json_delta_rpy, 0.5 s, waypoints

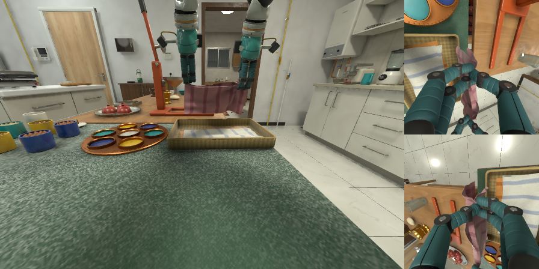R 711 -143 165, 43 0 -90, -90 0 -43, 0, tips 0 6 139, 12 16 145, -12 15 145. L 696 40 176, 43 0 -90, 90 -1 43, 0, tips 0 3 139, 12 -3 141, -12 10 141. Base. Head 0 22. Camera 190 0 180, 93 0 -38, 0 -100 0

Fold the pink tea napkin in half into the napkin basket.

{"right": {"position": {"x": -13.2, "y": 0.1, "z": -25.6}, "rotation": {"roll": 0.0, "pitch": 0.2, "yaw": 0.0}, "thumb": {"thumb_x": 0.0, "thumb_y": 17.1, "thumb_z": -12.8}, "index": {"index_x": 0.0, "index_y": -20.3, "index_z": -9.1}, "middle": {"middle_x": 0.0, "middle_y": -19.3, "middle_z": -8.6}}, "left": {"position": {"x": -10.1, "y": 0.0, "z": -26.1}, "rotation": {"roll": 0.0, "pitch": 0.2, "yaw": -0.1}, "thumb": {"thumb_x": 0.0, "thumb_y": -15.9, "thumb_z": -10.1}, "index": {"index_x": 0.0, "index_y": 10.4, "index_z": -5.8}, "middle": {"middle_x": 0.0, "middle_y": 13.5, "middle_z": -9.5}}, "base": {"forward": -0.2, "left": 0.0, "turn_left": 0.0}, "head": {"pan": 0.1, "tilt": -0.1}}
